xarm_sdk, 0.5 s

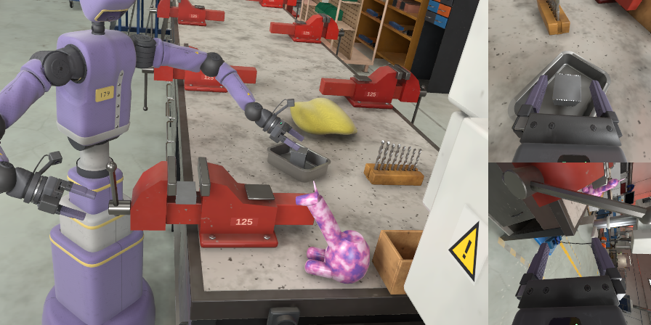R 417 -343 135, 66 65 -37, 44 7 90, 68. L 530 413 96, 85 32 -41, 35 -94 0, 68. Camera 1187 -890 754, -49 74 -46, 80 60 11
right.set_servo_cartesian([417.3, -342.7, 135.4, 112.7, -13.7, 129.2])
right.set_gripper_position(845)
left.set_servo_cartesian([530.5, 412.8, 96.0, -179.6, -65.5, 20.1])
left.set_gripper_position(848)

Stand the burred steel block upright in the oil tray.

right.set_servo_cartesian([416.7, -342.9, 135.8, 112.6, -13.7, 129.3])
left.set_servo_cartesian([489.5, 398.2, 160.3, -179.6, -65.5, 20.1])
